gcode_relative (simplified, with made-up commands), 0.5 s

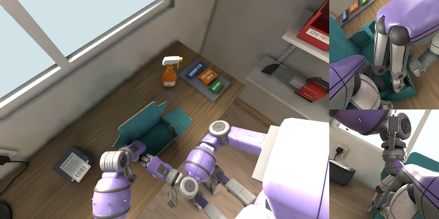R 450 228 873, 63 28 -73, 72 14 68, 0, tips 21 44 80, 18 50 125, 6 43 75, -10 40 66. L 495 229 835, -3 21 -98, -22 95 21, 8, tips 15 -30 124, 16 -63 125, 6 -43 75, -10 -40 63. Base. Camera 359 191 1577, 30 -27 -92, -64 -77 1

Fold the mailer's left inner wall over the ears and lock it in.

T1 G91 G1 X-0.3 Y-0.1 Z19.6
T1 M100 (index) -0.2 0.1 -0.5
T2 G91 G1 X0.0 Y0.0 Z0.0 A0.0 B0.0 C0.0 S6.4
T2 M100 (middle) 0.1 -1.4 -3.2
